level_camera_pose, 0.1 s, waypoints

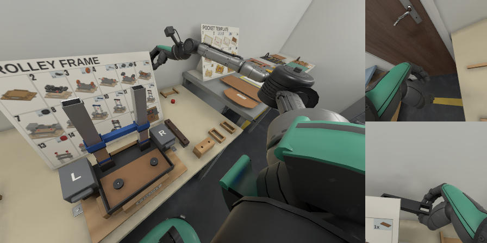R -112 238 598, -59 80 -8, -44 -24 86, 24, tips 16 27 124, 23 66 125, 5 66 124, -10 44 56, -22 42 51. L -564 269 -199, 1 100 0, 92 0 -38, 31, tips 15 -24 125, 24 -70 125, 6 -70 125, -10 -40 66, -21 -39 60. Base. Head -42 34. Camera 1198, 11 69 71, 99 -16 0
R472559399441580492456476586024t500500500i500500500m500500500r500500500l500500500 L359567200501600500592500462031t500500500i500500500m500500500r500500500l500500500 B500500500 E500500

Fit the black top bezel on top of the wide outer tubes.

R475544397438579496460473587009t502521493i499488496m500491497l501499501 L359567200500600500593500462031i500499500 E505500
